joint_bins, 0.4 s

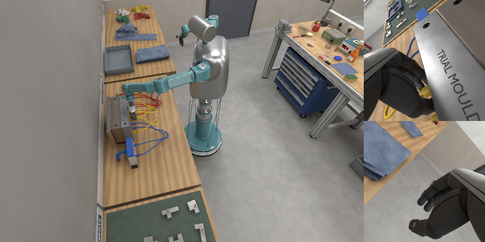R joints 89 108 -92 141 50 -93 103, 274 -504 237, 0 0 -100, 35 -94 0, 28, tips 15 26 124, 21 68 125, 4 68 125. L joints 92 33 -112 51 78 -95 140, 548 434 156, 7 0 -100, 49 -87 3, 29, tips 16 -25 125, 21 -69 126, 4 -69 125. Torso joints 404. Base. Camera 39 1416 1305, 9 -64 -76, -99 -11 -2

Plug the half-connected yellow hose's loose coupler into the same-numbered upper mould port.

128 128 128 128 128 128 128 74 128 128 128 128 128 128 128 128 128 135 153 123 185 110 138 149 69 128 128 128 128 130 128 127 130 128 128 128 128 128
